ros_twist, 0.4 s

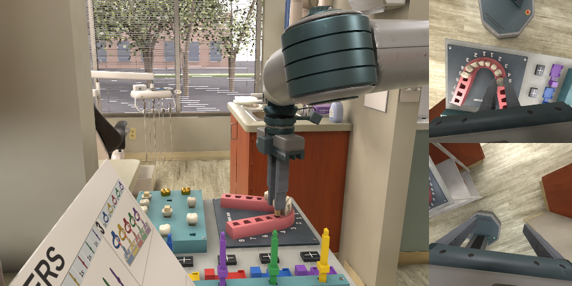R 476 -213 228, 0 0 -100, 0 -100 0, 128. L 456 291 40, 0 -1 -100, -73 68 0, 19. Base. Camera 246 1055 374, 42 -87 -24, -90 -44 0

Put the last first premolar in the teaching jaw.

right_twist: {linear: {x: 0.000, y: 0.000, z: 0.000}, angular: {x: 0.00, y: 0.00, z: 0.00}}
right_gripper: {position: 0.128}
left_twist: {linear: {x: -0.001, y: 0.002, z: -0.025}, angular: {x: 0.00, y: 0.00, z: 0.00}}
left_gripper: {position: 0.012}
cmd_vel: {linear: {x: 0.000, y: 0.000}, angular: {z: 0.000}}
